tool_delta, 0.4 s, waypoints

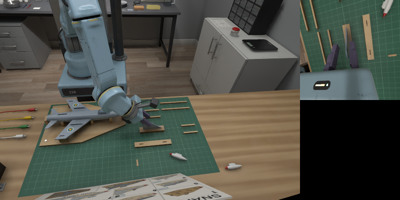R 21 515 407, 65 76 9, 14 0 -99, 28. Base. Camera 583, 4 70 72, 100 -6 0

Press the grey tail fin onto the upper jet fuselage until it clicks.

R497498509500500500488 B500500500
